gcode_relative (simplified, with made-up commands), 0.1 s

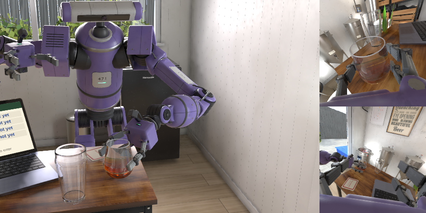R 490 -241 1206, 85 51 -16, 51 -86 -2, 128. L 736 -13 951, 65 -67 -35, -72 -70 0, 88. Camera 1777 -131 1468, -92 22 -31, 23 97 1

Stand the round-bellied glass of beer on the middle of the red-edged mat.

T2 G91 G1 X-0.8 Y-0.6 Z6.0 A0.0 B0.0 C0.0 S79.0
